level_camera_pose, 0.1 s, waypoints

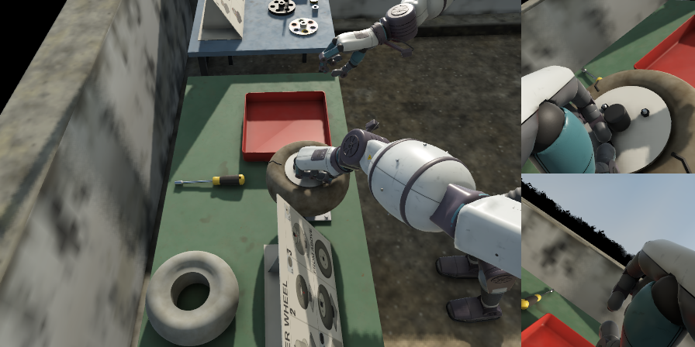R 172 781 971, -55 82 -13, -81 -57 -18, 5, tips 24 40 133, 26 77 135, 9 54 93. L 108 870 642, 5 99 14, 93 0 -36, 0, tips 24 -45 133, 27 -69 136, 9 -54 87. Base. Camera 1043, -4 80 60, 100 4 0
R543695493445582487419443482005t500500500i500500500m500500500 L527717410505599514593500464000t500500500i500500500m500500500 B500500500

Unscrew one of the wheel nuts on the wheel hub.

R543695493445582488420443481005 L528718410497599514597500525001t501492496i501506496m500500497 B501500500
